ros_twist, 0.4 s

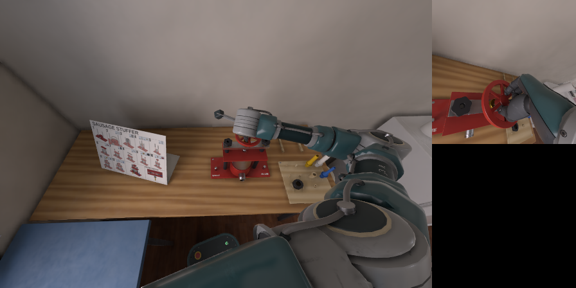R 447 -286 314, -2 -5 -100, 67 -74 3, 8, tips 14 33 124, 15 67 125, 6 45 63, -10 43 56, -22 42 51. Base. Camera 120 -30 839, 53 -18 -83, -33 -94 0

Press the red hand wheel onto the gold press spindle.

twist: {linear: {x: -0.001, y: 0.001, z: -0.005}, angular: {x: -0.01, y: 0.00, z: 0.00}}
gripper: {position: 0.000}
thumb: {thumb_x: 0.000, thumb_y: 0.000, thumb_z: 0.000}
index: {index_x: 0.000, index_y: 0.000, index_z: 0.000}
middle: {middle_x: 0.000, middle_y: 0.000, middle_z: 0.000}
ring: {ring_x: 0.000, ring_y: 0.000, ring_z: 0.000}
little: {little_x: 0.000, little_y: 0.000, little_z: 0.000}
cmd_vel: {linear: {x: 0.000, y: 0.000}, angular: {z: 0.000}}
